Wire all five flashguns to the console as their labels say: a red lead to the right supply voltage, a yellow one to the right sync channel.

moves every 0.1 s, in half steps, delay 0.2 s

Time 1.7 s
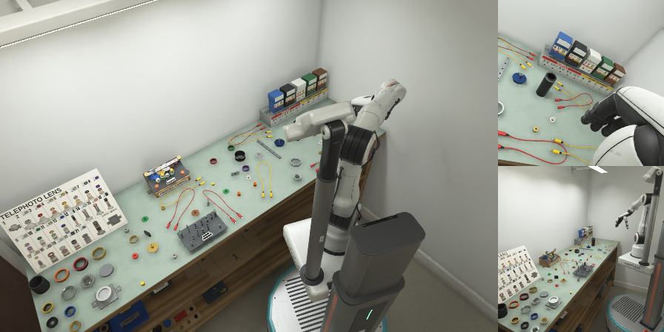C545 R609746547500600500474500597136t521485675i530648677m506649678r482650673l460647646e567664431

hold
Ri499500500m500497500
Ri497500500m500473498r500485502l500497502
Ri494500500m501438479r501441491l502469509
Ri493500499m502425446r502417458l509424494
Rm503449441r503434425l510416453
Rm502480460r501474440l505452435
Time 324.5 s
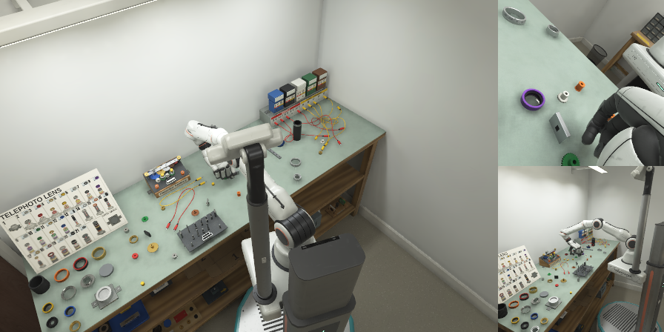C545 R450819549500600500578499437024t524535655i524598656m508562605r486557594l470556584e478720488

R502514499
R502508499
hold
R502500499
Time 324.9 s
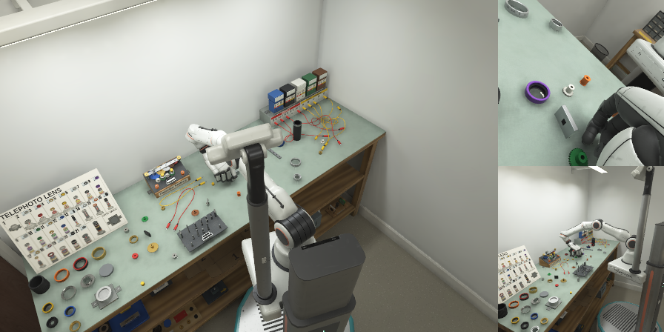C545 R450823549500600500578500437024t524535655i524598656m508562605r486557594l470556584e477721488

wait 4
Ri499500501
hold
R502498499t500508500i500496501
Rt500507500
Ri501495500
Ri501495500
Ri500495500
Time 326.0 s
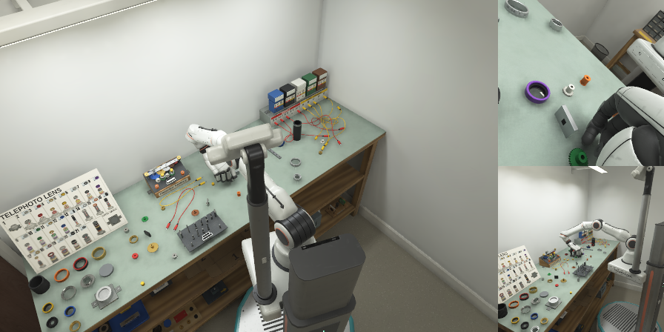C545 R450823549500600500578500437016t524541655i524596657m508562605r486557594l470556584e477721488

Rt500501500i500495500
Rt500502500i500495500
Rt501503500i501495500
Rt501503500i501495500
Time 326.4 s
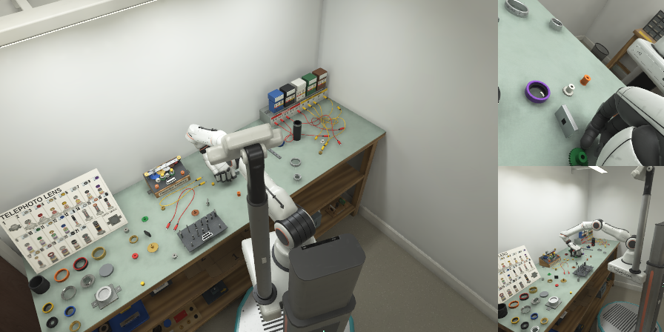C545 R450823549500600500578500437012t524542655i525590656m509562605r486557594l470556584e477721488

Rt500504500i500495500
Rt500500499i500499499
Rt500502498i500497498m500500497r500500497l500500498
Rt501503498m500500495r500500496l501500496
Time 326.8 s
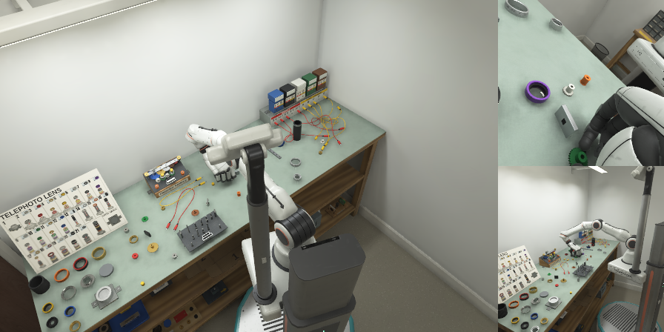C545 R450823549500600500578500437008t524544656i525587657m509562605r486557594l470556584e477721488

R502500499t501504498i501496499r500500496l501501496
Rm500500495r500500496l501501496
Rm500500496r500501496l501501497
Rm500500496r500501496l500501497
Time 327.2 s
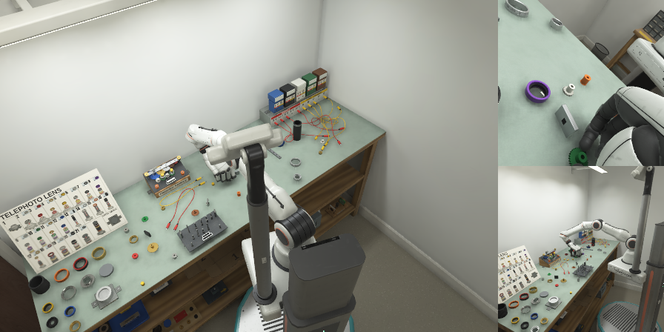C545 R450823549500600500578500437009t525543655i525586656m509562600r486557589l470556580e477721488

Rm500500496r500501496l500501497
hold
R503494498m500501497r500501497l500501498
R503484498
